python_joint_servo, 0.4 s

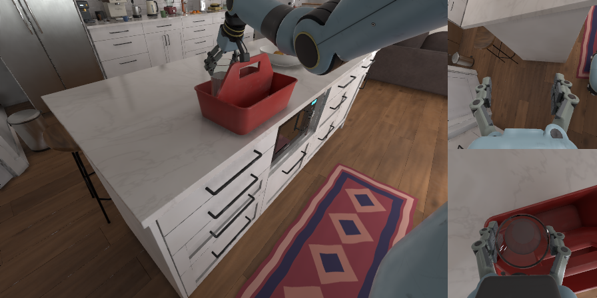R joints 46 34 50 27 -71 -8, 646 -593 173, 47 -12 -87, -25 -97 0, 86. L joints 29 21 86 53 -85 96, 602 257 191, 43 -53 -73, -90 -16 -42, 104. Torso joints 633. Camera 131 -64 407, 53 -56 -64, -73 -69 0
right.servo_j([0.807, 0.600, 0.866, 0.477, -1.242, -0.132])
right.gripper.move(0.086)
left.servo_j([0.499, 0.359, 1.499, 0.922, -1.491, 1.682])
left.gripper.move(0.104)
torso.move(0.633)

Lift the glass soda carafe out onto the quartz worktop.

right.servo_j([0.887, 0.637, 0.988, 0.470, -1.430, -0.099])
right.gripper.move(0.066)
left.servo_j([0.496, 0.361, 1.501, 0.925, -1.490, 1.681])
